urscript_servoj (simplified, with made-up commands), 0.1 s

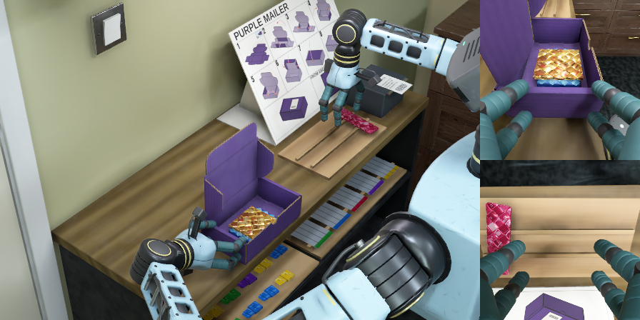R joints 80 49 -72 72 81 -97 -73, 558 -339 905, -1 1 -100, -9 100 1, 66, tips 18 -41 131, 19 41 131, -19 42 131, -19 -41 131. L joints 33 54 -44 91 123 -60 10, 487 139 851, 9 -90 -43, -100 -10 0, 60, tips 18 38 130, 19 -38 131, -19 -38 131, -19 38 131. Torso joints 633. Base. Camera -275 907 1879, 54 -58 -61, -73 -69 1
right: servoj([1.3886, 0.8596, -1.2645, 1.2645, 1.4201, -1.6959, -1.2805])
right: rq_move(104)
right: set_thumb([0.018, -0.041, 0.131])
right: set_index([0.019, 0.041, 0.131])
right: set_middle([-0.019, 0.042, 0.131])
right: set_ring([-0.019, -0.041, 0.131])
left: servoj([0.5755, 0.9393, -0.7759, 1.5884, 2.1530, -1.0509, 0.1729])
left: rq_move(118)
left: set_thumb([0.018, 0.038, 0.130])
left: set_index([0.019, -0.038, 0.131])
left: set_middle([-0.019, -0.038, 0.131])
left: set_ring([-0.019, 0.038, 0.131])
set_torso([0.633])
set_base([0.000, 0.000, 0.0000])

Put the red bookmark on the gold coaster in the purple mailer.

right: servoj([1.4470, 0.7662, -1.2871, 0.8738, 1.3745, -1.6652, -1.5715])
right: rq_move(102)
right: set_thumb([0.018, -0.042, 0.131])
right: set_index([0.019, 0.042, 0.131])
right: set_ring([-0.019, -0.042, 0.131])
left: servoj([0.5794, 0.9339, -0.7889, 1.5820, 2.1336, -1.0544, 0.1734])
left: rq_move(102)
left: set_thumb([0.016, 0.043, 0.131])
left: set_ring([-0.019, 0.039, 0.131])
set_torso([0.631])
